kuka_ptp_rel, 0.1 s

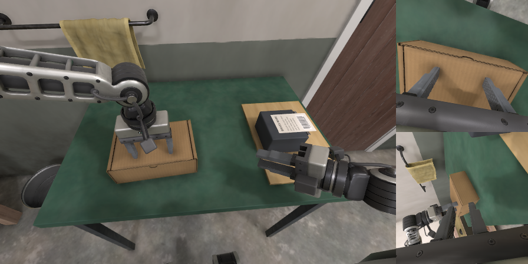R joints -66 74 21 137 -15 5 151, 314 -195 120, 61 71 -36, -22 -28 -93, 26. L joints 97 26 -112 106 -89 70 80, 397 72 89, 0 0 -100, -2 100 0, 83. Torso joints 395. Base. Head -8 50. Camera 116 -11 484, 64 -9 -76, -14 -99 0

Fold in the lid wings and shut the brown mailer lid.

R: PTP_REL {A1 -0.13, A2 -3.36, A3 1.38, A4 -0.81, A5 -6.31, A6 1.59, A7 5.79}
